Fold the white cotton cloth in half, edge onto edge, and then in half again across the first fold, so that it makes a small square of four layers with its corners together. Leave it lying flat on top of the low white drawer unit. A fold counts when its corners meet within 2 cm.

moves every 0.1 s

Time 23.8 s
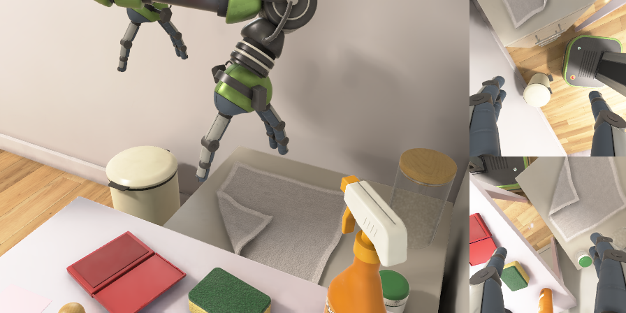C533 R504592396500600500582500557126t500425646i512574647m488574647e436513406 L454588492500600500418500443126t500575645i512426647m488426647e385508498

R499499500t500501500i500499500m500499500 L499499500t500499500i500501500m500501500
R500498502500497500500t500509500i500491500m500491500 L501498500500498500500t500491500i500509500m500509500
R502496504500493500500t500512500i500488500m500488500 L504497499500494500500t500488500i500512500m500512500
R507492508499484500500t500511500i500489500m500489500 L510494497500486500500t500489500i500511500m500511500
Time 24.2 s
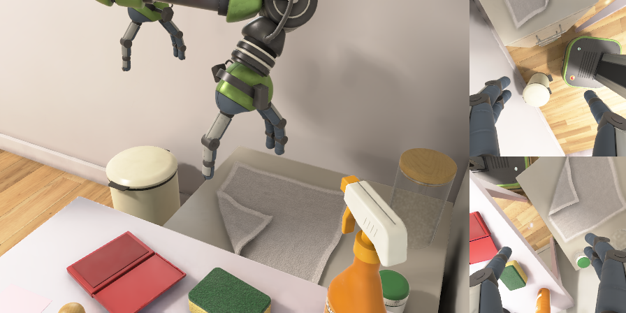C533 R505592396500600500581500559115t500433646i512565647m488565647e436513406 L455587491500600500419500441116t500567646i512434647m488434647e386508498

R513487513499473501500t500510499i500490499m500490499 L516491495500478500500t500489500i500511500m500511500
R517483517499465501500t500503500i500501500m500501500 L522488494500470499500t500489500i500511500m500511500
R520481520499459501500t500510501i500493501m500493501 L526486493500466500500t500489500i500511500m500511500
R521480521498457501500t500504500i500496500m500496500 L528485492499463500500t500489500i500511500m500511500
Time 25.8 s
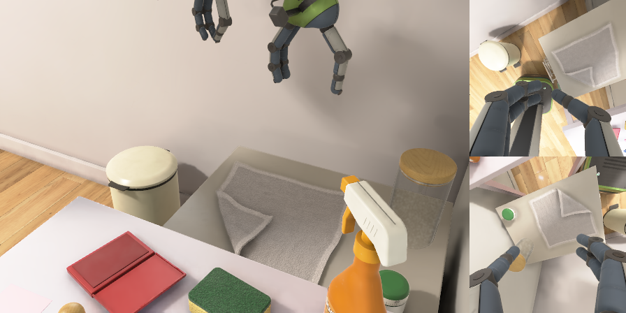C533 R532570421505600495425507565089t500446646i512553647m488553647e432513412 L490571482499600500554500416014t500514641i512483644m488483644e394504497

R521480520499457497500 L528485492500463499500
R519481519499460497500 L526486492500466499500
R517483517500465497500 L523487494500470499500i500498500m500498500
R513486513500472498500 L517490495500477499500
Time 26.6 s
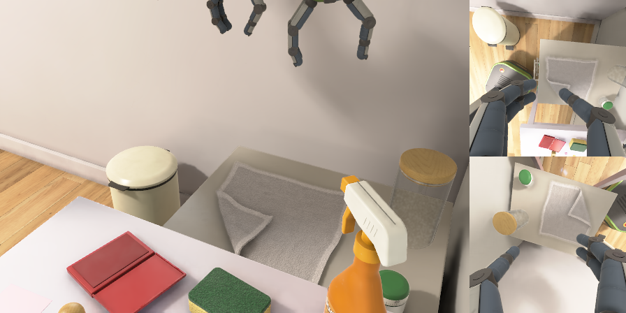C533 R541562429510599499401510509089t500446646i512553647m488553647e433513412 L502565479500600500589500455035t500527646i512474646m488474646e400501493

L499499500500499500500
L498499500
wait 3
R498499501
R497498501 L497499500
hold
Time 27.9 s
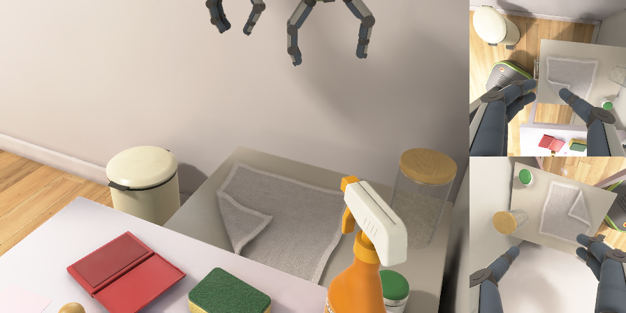C533 R541561429511599499401511509089t500446646i512553647m488553647e433513411 L501565479500600500589500455035t500527646i512474646m488474646e399501493

hold
R498501500 L498501500
R498505500e501506500 L498505500e502505500
R498510500e502511500 L499510500e502510500
R499515500e502517500 L499515500e502516500
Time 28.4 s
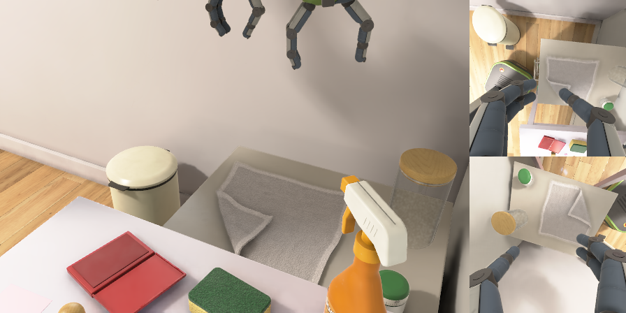C533 R540564429510599499401511509089t500446646i512553647m488553647e433515411 L501567479500600500589500455035t500527646i512474646m488474646e399502493

R499520501e502521500 L499519500e502521500
R499525501e502525500 L499524500e502524500
R499529501e501527500 L499529500e502527500
R499533500e501529500 L498534500e502527500
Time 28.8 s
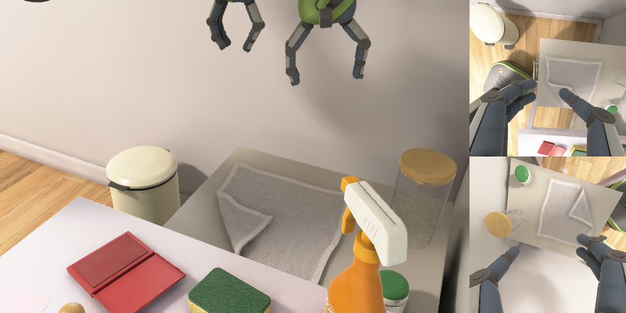C533 R541571430510599499401510509089t500446646i512553647m488553647e433522411 L502574479500600500589500455035t500527646i512474646m488474646e400509493

R499531500e501529500 L498532500e502528500
R499531500e501529500 L498531500e502528500
R498529500e501529500 L498529500e502528500
R498528500e501529500 L498529500e502528500
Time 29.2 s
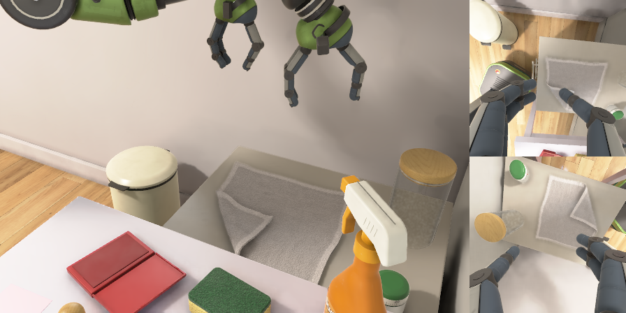C533 R541582429511599499401511509089t500446646i512553647m488553647e433531411 L501585478500600500589500455035t500527646i512474646m488474646e400518493

R498528500e501529500 L499529501e502528500
R499528500e502529500 L499529501e502528500
R499528500e502529500 L499527501e502528500
R499528500e502529500 L499528500e501528500
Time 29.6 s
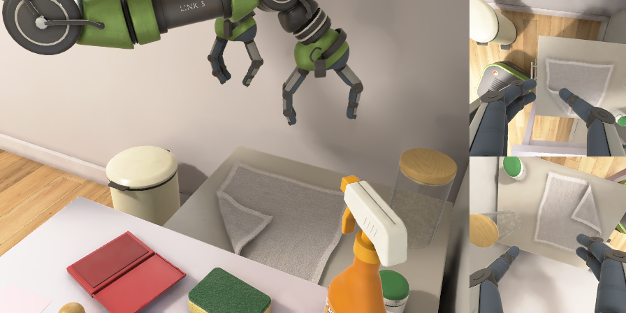C533 R541591429510599499401511509089t500446646i512553647m488553647e433540411 L502595479500600500589500455035t500527646i512474646m488474646e400527493

R499527500e501529500 L499527500e501528500
R498527500e501529500 L498527500e501528500
R498528501e501528500 L498528500e501528500
R499528501e501528500 L498528500e501527500
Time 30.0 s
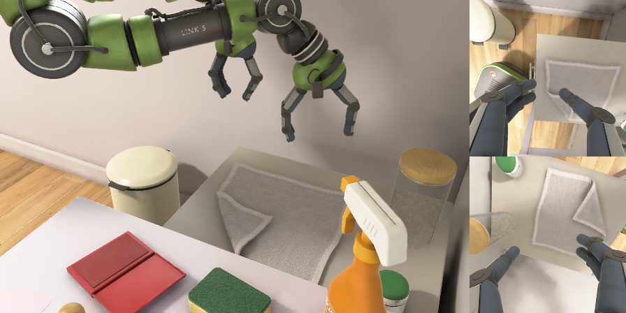C533 R540599429510599499401511509089t500446646i512553647m488553647e433549411 L501602479500600500589500455035t500527646i512474646m488474646e400536493

R499527501e502528500 L499528500e502527500
R499526500e502528500 L499527500e502528500
R499527500e501529500 L499527500e502528500
R499527500e501529500 L499527500e501528500
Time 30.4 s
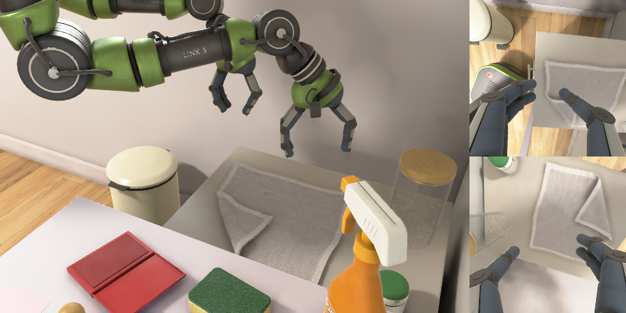C533 R541609430510599499401511509089t500446646i512553647m488553647e433558411 L501613479500600500589500455035t500527646i512474646m488474646e400545493

R499528500e501529500 L499528500e501528500
R499527500e501529500 L499527500e501528500
R499527500e501529500 L499528500e501528500
R499527500e501529500 L499528500e501528500
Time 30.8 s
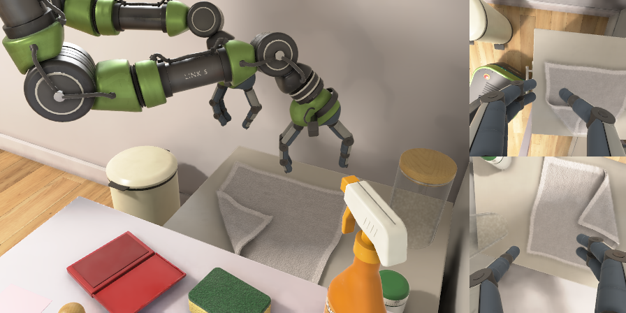C533 R541617429511599499401511509089t500446646i512553647m488553647e433567411 L502620478500600500589500455035t500527646i512474646m488474646e400554493

R499527500e501529500 L498528501e501528500
R499528500e501528500 L498528501e501528500
R499527500e501528500 L498527501e501528500
R499527500e501528500 L499527500e501528500
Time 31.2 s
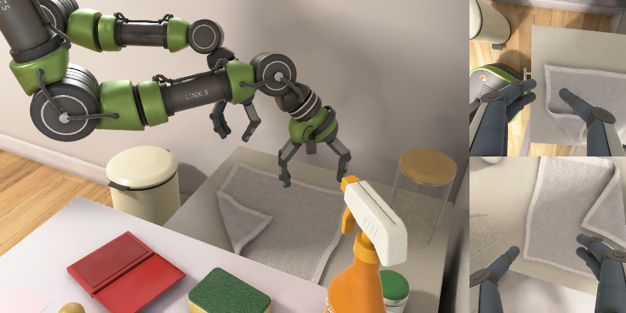C533 R541626429511599499401511509089t500446646i512553647m488553647e433576411 L501629479500600500589500455035t500527646i512474646m488474646e400563493

R499528500e501529500 L499528500e502528500
R499528500e501529500 L499528500e502528500
R499528501e501529500 L499528500e501528500
R499527501e501529500 L499527500e501528500
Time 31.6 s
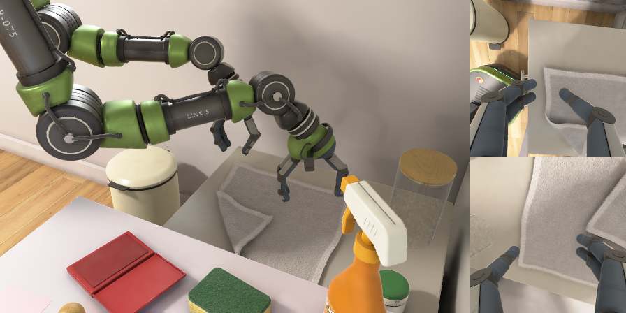C533 R541636429511599499401511509089t500446646i512553647m488553647e433585411 L501640479500600500589500455035t500527646i512474646m488474646e400572493

R499524501e501529500 L499524500e501528500
R499520500e501527500 L499520500e501527500
R499514500e501521500 L499515500e501521500
R499509500e501513500 L499510500e501513500
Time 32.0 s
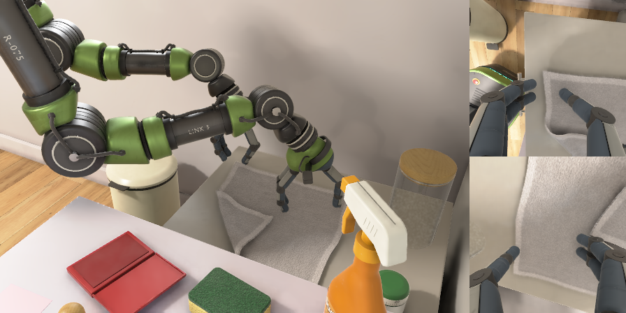C533 R541642430511599499401511509089t500446646i512553647m488553647e433594412 L501646479500600500589500455035t500527646i512474646m488474646e400581493

hold
hold
hold
hold
hold
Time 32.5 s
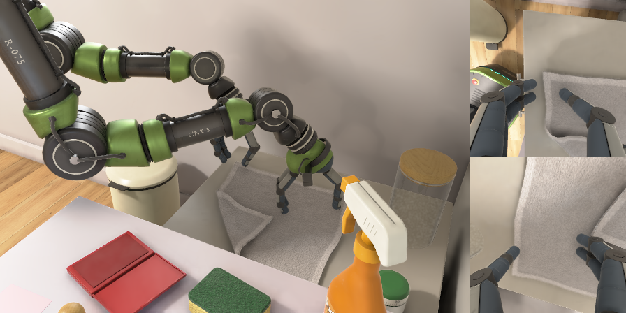C533 R540643430511599499401511509089t500446646i512553647m488553647e433595411 L501647479500600500589500455035t500527646i512474646m488474646e400583493

hold
L499501500
L499503500
L499505500
L500506500
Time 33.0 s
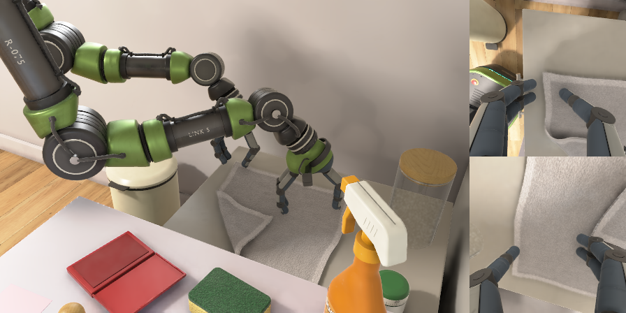C533 R540643430510599499401511509089t500446646i512553647m488553647e433595412 L501648478500600500589500455035t500527646i512474646m488474646e400583493

L500507500
L500507500
L499507500
L499506500
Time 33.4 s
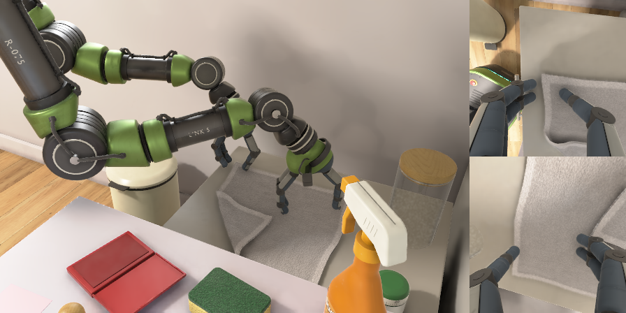C533 R540643430510599499401511509089t500446646i512553647m488553647e433595412 L502650478500600500589500455035t500527646i512474646m488474646e400582493

L499507500
L499507500
L499506500
L499506500
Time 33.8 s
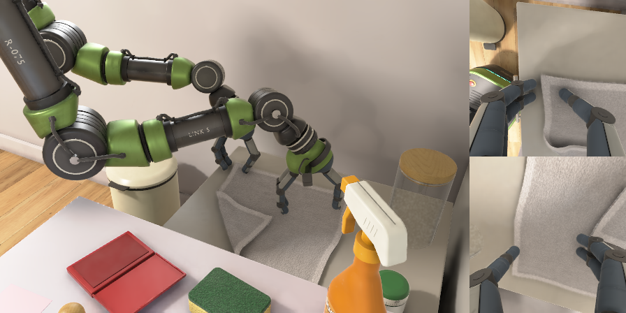C533 R540643430511599499401511509089t500446646i512553647m488553647e433595412 L502652478500600500589500455035t500526646i512474646m488474646e401582493

L499499500t500501500
hold
Lt500502500
Lt500502500
hold
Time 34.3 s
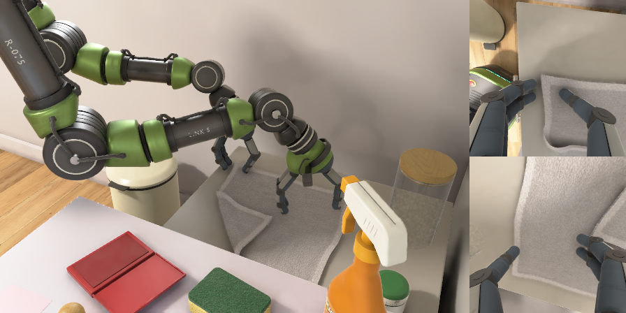C533 R540643430510599499401510509089t500446646i512553647m488553647e433595412 L502652478500600500589500455035t500527645i512474646m488474646e401582493

hold
R499503500
R499508501
R497515501500499500500
R493519500
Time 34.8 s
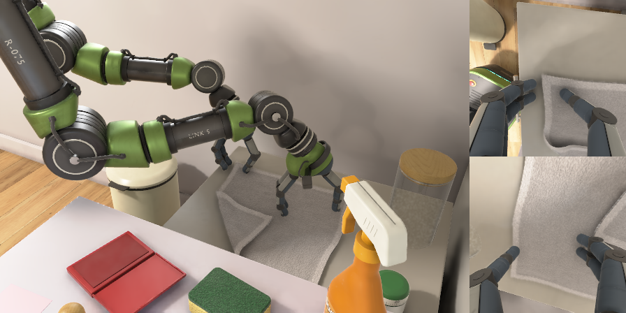C533 R540645430510599499401510509089t500446646i512553647m488553647e433595412 L502652478500600500589500455036t500528645i512474646m488474646e401582493

R485516498
R478510496
R473503494
R471500493 Lt500500501
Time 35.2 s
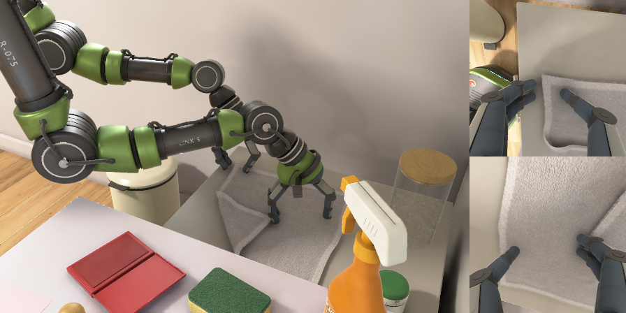C533 R535650429510599499401510508089t500446646i512553647m488553647e428596410 L502652478500600500589500455036t500528645i512474646m488474646e401582493

R471499493
R470499493
R470499493
R470499493
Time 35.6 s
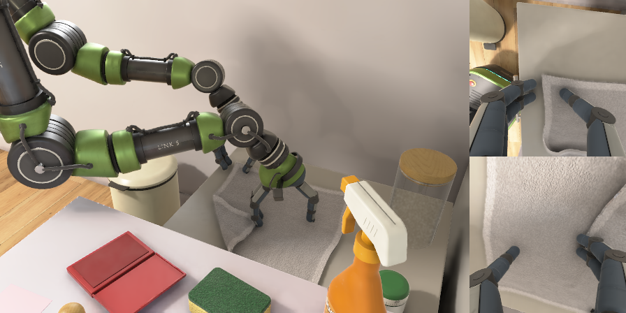C533 R526650427511599499401511508089t500446646i512553647m488553647e419597408 L502652478500600500589500455036t500527646i512474646m488474646e401582493

R470499493
R470499493
R470499494
R470499494 Lt500500499
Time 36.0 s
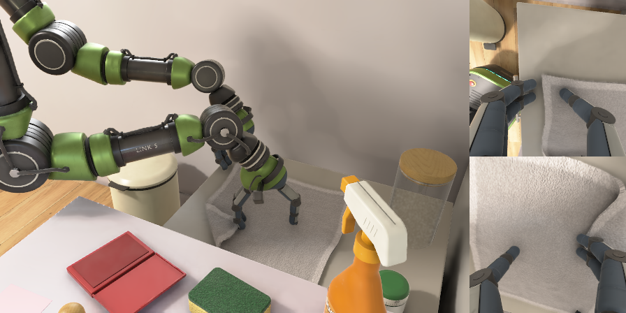C533 R517650424511599499401511508089t500446646i512553647m488553647e410598406 L502652478500600500589500455036t500527646i512474646m488474646e401582493

R470499494
R470498493t500503500i500497500m500497500
R470498493t500511500i500489500m500489500
R471497493t500511500
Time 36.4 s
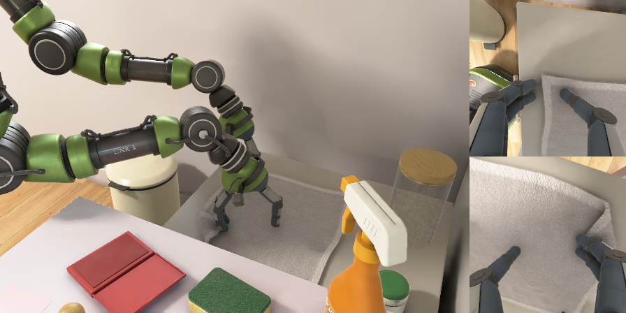C533 R508649422511599499401511508083t500450646i512549647m488549647e400597404 L502652478500600500589500455036t500527645i512474646m488474646e401582493

R471495493t500511500i500489500m500489500
R473491494t500511500i500489500m500489500
R479485495t500512500i500488500m500488500
R484480497500501500500t500512500i500488500m500488500
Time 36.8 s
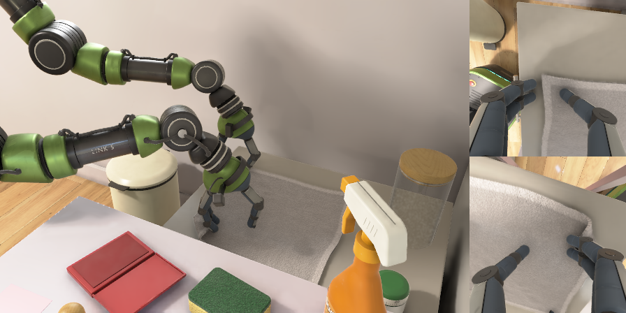C533 R500648420511599499401511508058t500462646i512537647m488537647e392595401 L502652478500600500589500455036t500527645i512474646m488474646e401582493

R481482500500506502500t500504499i500496499m500496499 Lt500500501
R474488502501511503500t500516496i500487497m500488497
R468494503501516505500t500504499i500496499m500496499
R464498503501518505500t500514497i500489498m500489498
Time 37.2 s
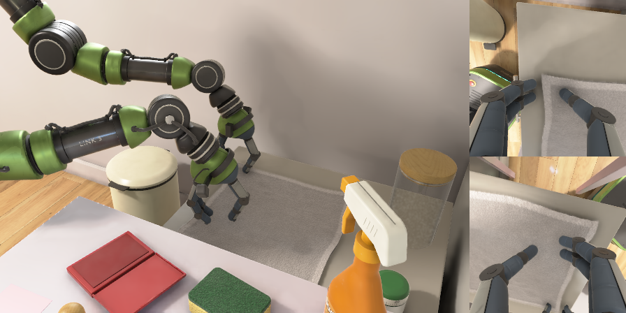C533 R493643421508600499402508517030t500477644i512524645m488525645e388594399 L502652478500600500589500455036t500527646i512474646m488474646e401582493

R463499504501519505500t500496502i500502501m500501501
R463502504501519505500
R467504503501517504500
R471508502501515504500
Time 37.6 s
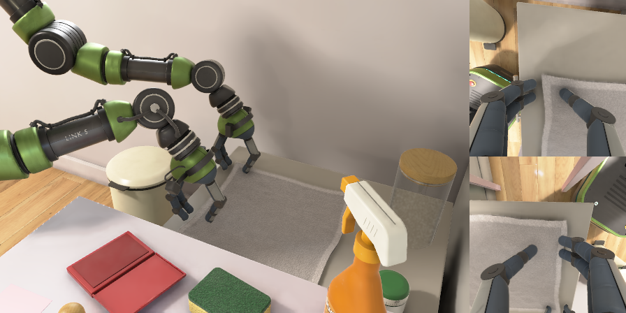C533 R481643422503600499407503537034t500474645i512525646m488525646e384593394 L502652478500600500589500455036t500527646i512474646m488474646e401582493

R480511501
R489511501t500499500 Lt500500499
R495508501
hold
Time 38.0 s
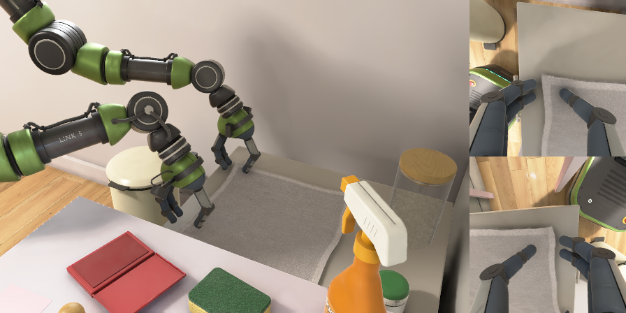C533 R477647422500600500410500544035t500473646i512526646m488525646e383592392 L502652478500600500589500455036t500527645i512474646m488474646e401582493

hold
R499500500
hold
hold
Lt500500501
hold
R500499500
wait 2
R500500500
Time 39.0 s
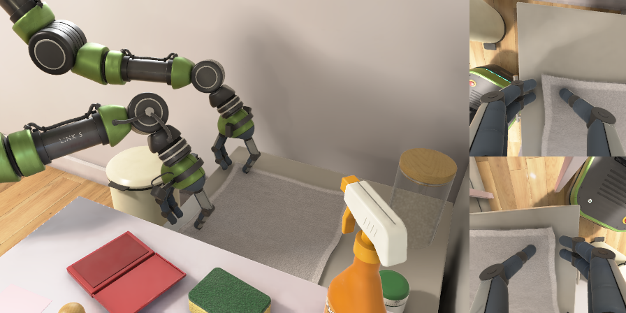C533 R477647422500600500410500544036t500473646i512526646m488525646e383592392 L502652478500600500589500455036t500527646i512474646m488474646e401582493

hold
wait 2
R499503499
R498508499
R498512498
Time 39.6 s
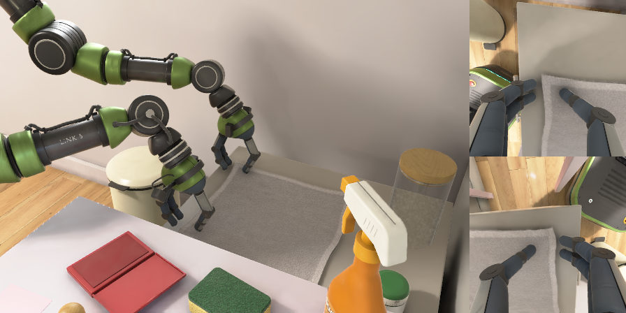C533 R477649422500600500410500544036t500473646i512526646m488525646e383592392 L502652478500600500589500455036t500527646i512474646m488474646e401582493

R498514499
R499512499 Lt500500499
R499508500
R499505500
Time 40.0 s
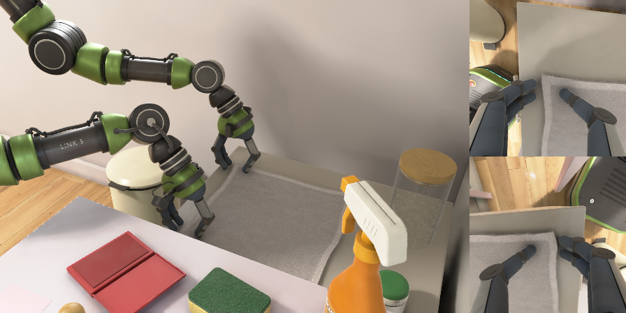C533 R477652421500600500410500544035t500473646i512526646m488525646e383592393 L502652478500600500589500455036t500527645i512474646m488474646e401582493

hold
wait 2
L499500500t500501501
R499502500 L499502500
L499504500
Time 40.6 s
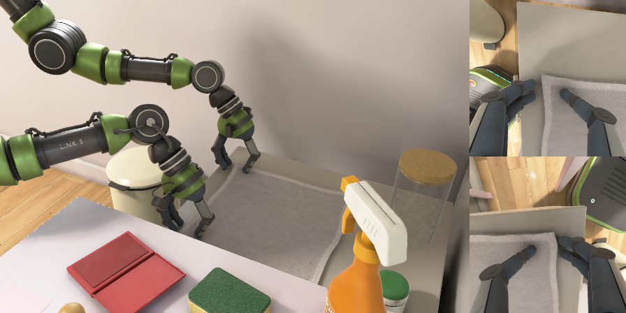C533 R477652421501600500410501544035t500473645i512526646m488525646e383592392 L502652478500600500589500455036t500527645i512474646m488474646e401582493

R499503500 L499505500
Rt500502500i500499500m500499500 L499505500t500498500i500502500m500502500
Rt500508498i500494499m500494499 Lt500492498i500506499m500506499
Rt500503500i500498500m500498500 Lt500497500i500502500m500502500
